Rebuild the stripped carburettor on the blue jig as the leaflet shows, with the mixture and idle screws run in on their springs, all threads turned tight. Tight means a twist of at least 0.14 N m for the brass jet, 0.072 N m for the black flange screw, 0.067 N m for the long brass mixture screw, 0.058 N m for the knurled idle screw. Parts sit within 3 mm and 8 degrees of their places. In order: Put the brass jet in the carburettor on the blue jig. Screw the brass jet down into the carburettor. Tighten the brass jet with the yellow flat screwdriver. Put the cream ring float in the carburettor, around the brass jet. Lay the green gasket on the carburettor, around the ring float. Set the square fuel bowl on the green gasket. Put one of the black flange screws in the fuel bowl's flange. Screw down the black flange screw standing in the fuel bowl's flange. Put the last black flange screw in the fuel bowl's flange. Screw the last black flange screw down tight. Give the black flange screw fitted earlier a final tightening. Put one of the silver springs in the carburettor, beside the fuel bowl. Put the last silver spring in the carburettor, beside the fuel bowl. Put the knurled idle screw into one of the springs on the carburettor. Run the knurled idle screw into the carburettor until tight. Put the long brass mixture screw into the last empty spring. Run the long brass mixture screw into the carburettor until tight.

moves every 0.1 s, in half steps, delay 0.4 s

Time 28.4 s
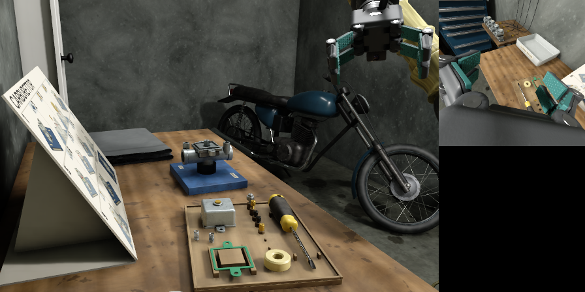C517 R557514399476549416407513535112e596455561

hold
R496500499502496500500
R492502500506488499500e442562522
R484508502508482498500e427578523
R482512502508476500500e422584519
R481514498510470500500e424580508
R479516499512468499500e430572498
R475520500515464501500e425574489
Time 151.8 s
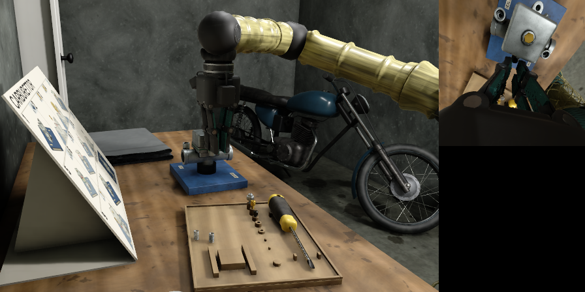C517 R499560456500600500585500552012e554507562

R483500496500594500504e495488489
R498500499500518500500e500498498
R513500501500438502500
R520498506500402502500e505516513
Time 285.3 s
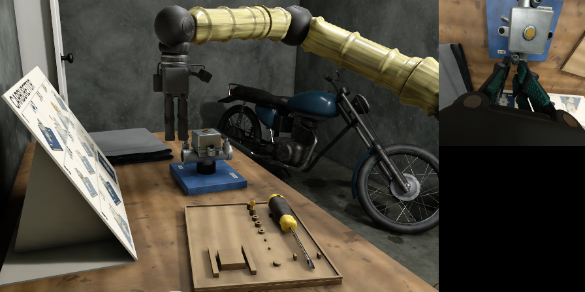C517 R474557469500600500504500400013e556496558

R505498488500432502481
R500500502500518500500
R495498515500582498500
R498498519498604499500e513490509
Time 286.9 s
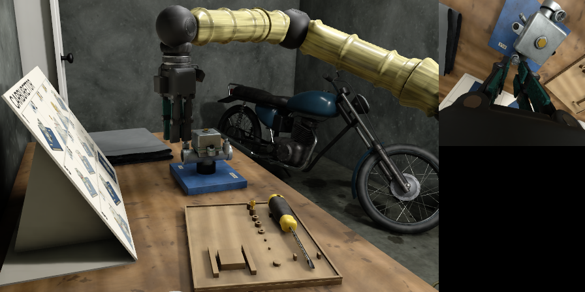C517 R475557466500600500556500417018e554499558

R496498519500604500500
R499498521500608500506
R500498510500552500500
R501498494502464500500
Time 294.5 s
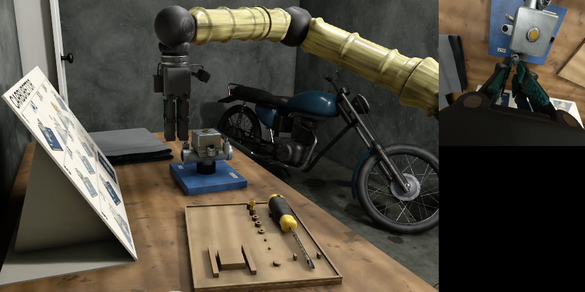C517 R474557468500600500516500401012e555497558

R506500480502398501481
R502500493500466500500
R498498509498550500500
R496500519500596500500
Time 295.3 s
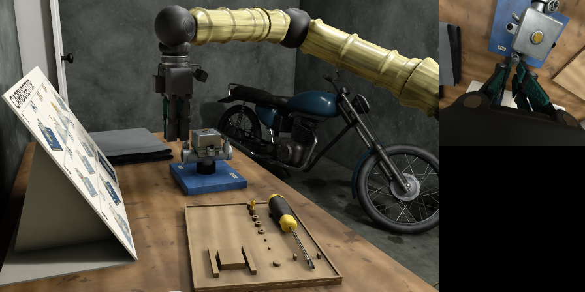C517 R474557467500600500531500405012e555497558

R503500479502396500500
R506500480502400500500
R505500488500436500500
hold
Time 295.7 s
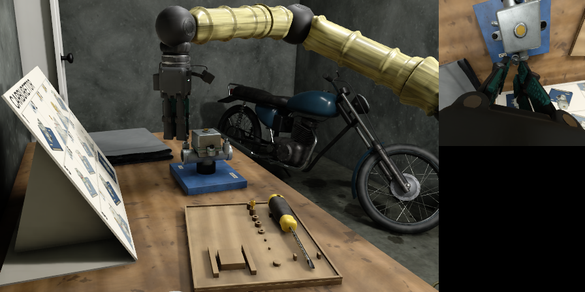C517 R474557470500600500493500400018e556495559

R501498498500496500500
hold
hold
R496500507500546500481e503500505
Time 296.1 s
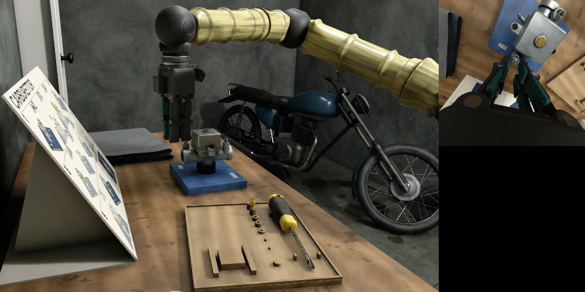C517 R475557466500600500555500417018e554498557

R494500516498590500500
R496500519498606500500
R501500520500606500506
R500500510500552500500
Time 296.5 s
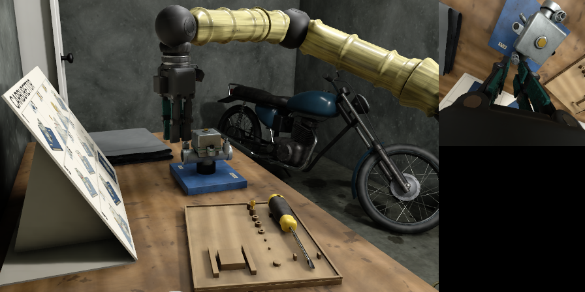C517 R475557466500600500557500418018e554498557

R500500492502466500500
R500500482502410500500
R503500479500392502500
R506500484500418502481
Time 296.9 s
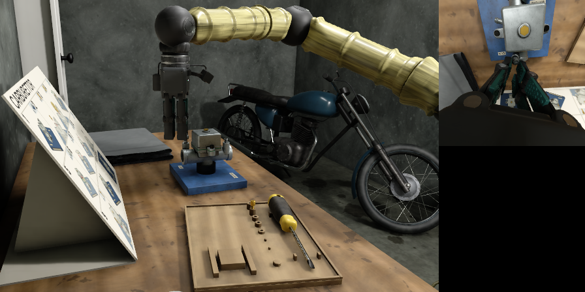C517 R474557470500600500488500401015e556496559

R502498500500498500500
R495498512500574500500
R496498519500604500500
R498498519500604500506
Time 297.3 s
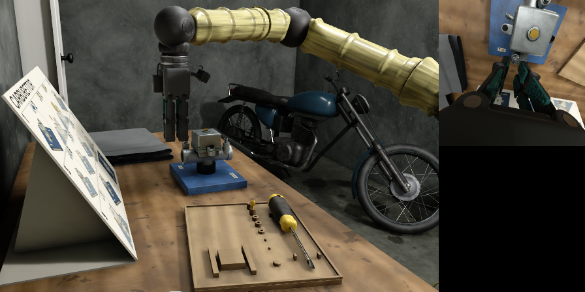C517 R474557467500600500535500406019e554498558

R499498506500536500500
R500498490500450500500
R502502481502404500500
R505500478502394500500e487524497
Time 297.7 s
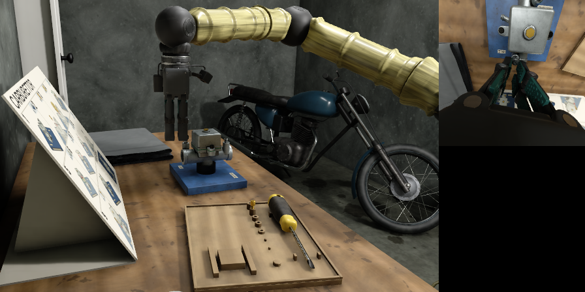C517 R474557468500600500514500401012e556496558

R505498486500432500481
R499500504500518500500
R497498515500582500500
R498498519500606500500
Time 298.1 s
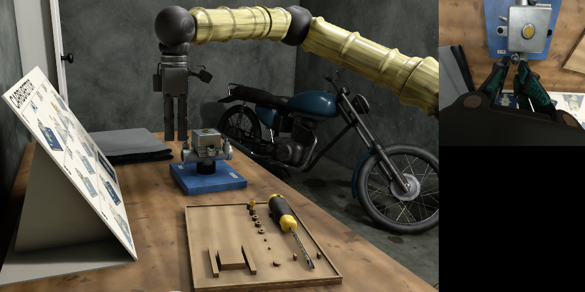C517 R474557468500600500520500402018e555496558

R502498518500596500506
R503498503500520500500
R499498488500438500500
R501500479502400500500
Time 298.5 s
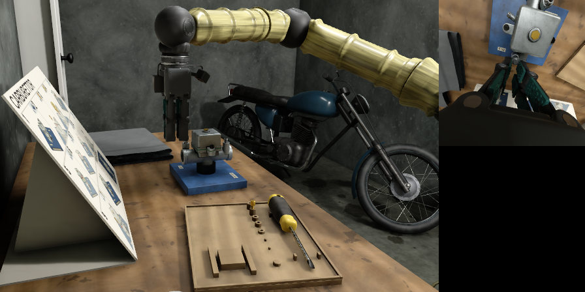C517 R474557467500600500530500405012e555497558

R506500480502394500481
R504500489500448500500
R497500505500534500500
R495500515500590500500
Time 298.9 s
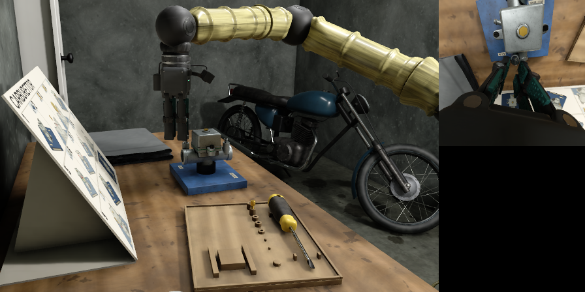C517 R474557469500600500504500400019e556496558

R498500519500608500500
R502500516500582500506
R500500500500500500500
R499500486500426500500e487520497
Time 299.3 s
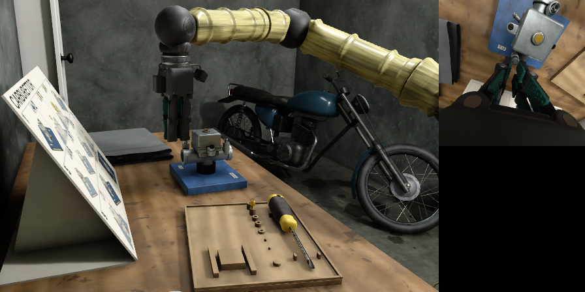C517 R475557467500600500543500410012e554498558

R503500479502396501500e485524495
R506498480500398502481
R504498493500466500500
R496498509500550500500
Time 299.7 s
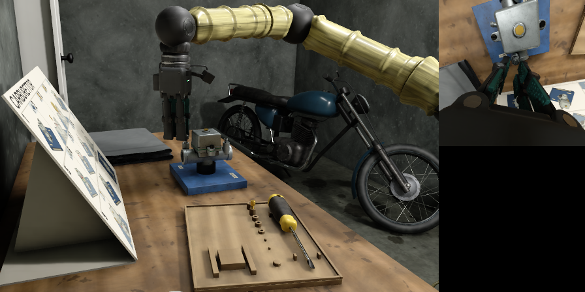C517 R474557470500600500490500401018e556495558

R496500517500596500500
R499500521500608500500
R501500512500568500506
R501500496500482500500
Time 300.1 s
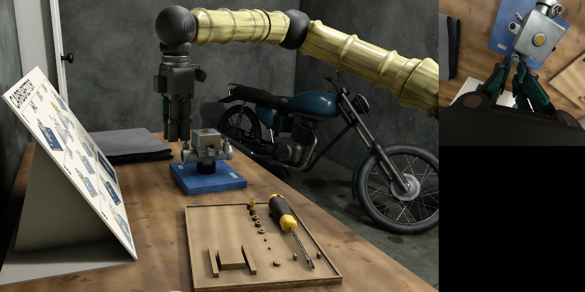C517 R475557466500600500545500411013e554499558

R500500484502418500500
R503498479502394500500
R506498482500406500481
R501500496500482500500
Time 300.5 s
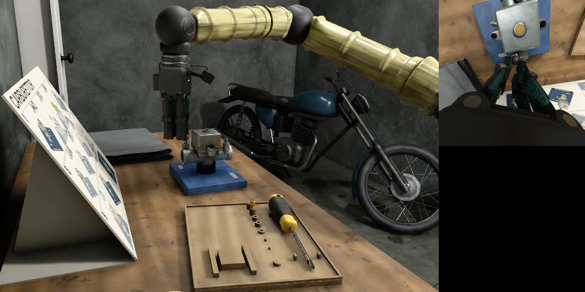C517 R474557470500600500483500401015e556495559

R496500511500562500500
R496500517500602500500
R499500521500610500506
R500500510500554500500e506498507
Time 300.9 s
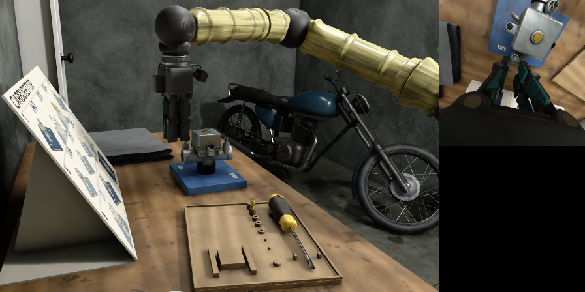C517 R475557467500600500540500408019e554498558

R500498492500464500500
R500500482502408500500
R503500479502394501500
R506500484500420502481
